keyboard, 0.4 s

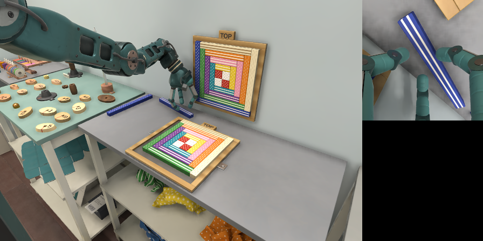R -5 435 852, 6 100 4, -94 4 35, 43, tips 0 -30 152, 26 15 153, -26 15 153. Base. Camera 472, -2 52 86, 100 3 0

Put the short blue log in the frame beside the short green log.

> a1 f14 i1 x6 thumb 0 3 0 index -4 -3 0 middle 3 -2 0
